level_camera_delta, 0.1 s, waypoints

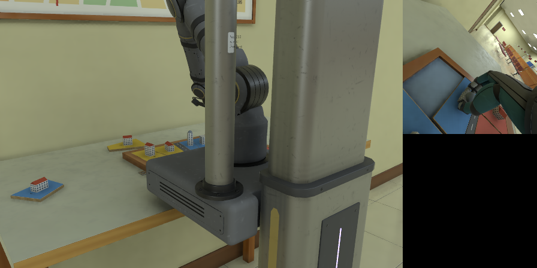R 94 344 1187, 0 100 0, 88 0 48, 23, tips 13 21 105, 17 57 105, 3 57 106. Base. Camera 378, 0 27 96, 100 0 0

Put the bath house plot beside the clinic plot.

R500500500500500500499t500499500i500501500m500501500 B500501500
